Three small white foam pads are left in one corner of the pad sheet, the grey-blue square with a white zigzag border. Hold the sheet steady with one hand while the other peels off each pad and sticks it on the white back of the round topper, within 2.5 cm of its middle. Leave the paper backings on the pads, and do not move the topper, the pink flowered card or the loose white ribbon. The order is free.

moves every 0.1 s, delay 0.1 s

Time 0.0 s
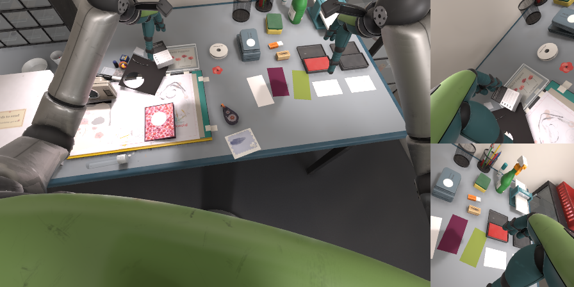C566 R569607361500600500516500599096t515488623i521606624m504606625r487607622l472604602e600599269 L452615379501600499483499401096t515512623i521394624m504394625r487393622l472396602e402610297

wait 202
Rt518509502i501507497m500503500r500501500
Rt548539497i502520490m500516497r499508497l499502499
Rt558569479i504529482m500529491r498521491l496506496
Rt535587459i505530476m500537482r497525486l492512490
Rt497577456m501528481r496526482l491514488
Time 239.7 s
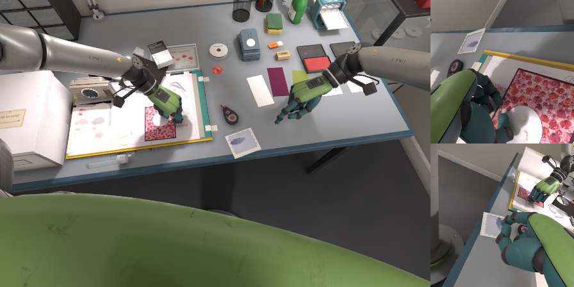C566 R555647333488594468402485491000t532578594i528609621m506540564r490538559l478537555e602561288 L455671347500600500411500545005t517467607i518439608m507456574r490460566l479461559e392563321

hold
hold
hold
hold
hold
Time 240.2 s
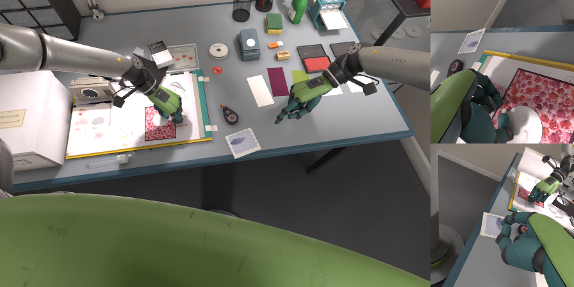C566 R555647333488594468402485491000t532578594i528609621m506540564r490538559l478537555e602561288 L455671347500600500411500545005t517467607i518439608m507456574r490460566l479461559e392563321

L501500500
hold
hold
hold
hold
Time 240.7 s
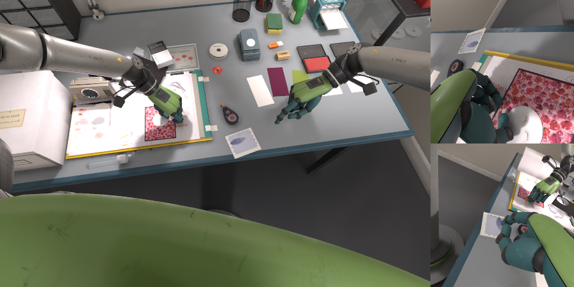C566 R555647333488594468402485491000t532578594i528609621m506540564r490538559l478537555e602561288 L455671347500600500411500545005t517467607i518439608m507456574r490460566l479461559e392563321

hold
hold
hold
hold
hold
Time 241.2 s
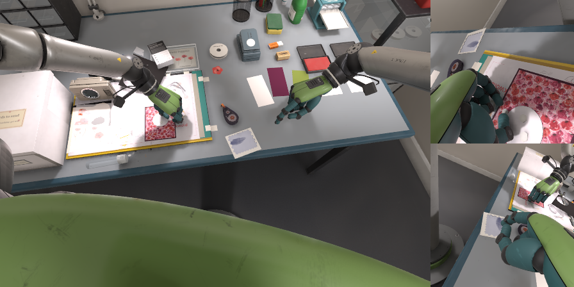C566 R555647333488594468402485491000t532578594i528609621m506540564r490538559l478537555e602561288 L455671347500600500411500545005t517467607i518439608m507456574r490460566l479461559e392563321

hold
hold
hold
hold
hold
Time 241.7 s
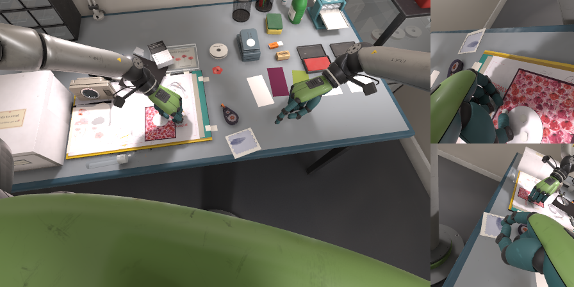C566 R555647333488594468402485491000t532578594i528609621m506540564r490538559l478537555e602561288 L455671347500600500411500545005t517467607i518439608m507456574r490460566l479461559e392563321

hold
hold
L499500500
L498500499
hold
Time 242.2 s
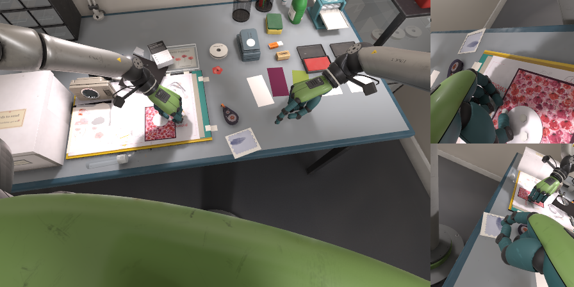C566 R555647333488594468402485491000t532578594i528609621m506540564r490538559l478537555e602561288 L455671347500600500411500545005t517467607i518439608m507456574r490460566l479461559e392563321

L499501499
hold
hold
hold
Lt501501500
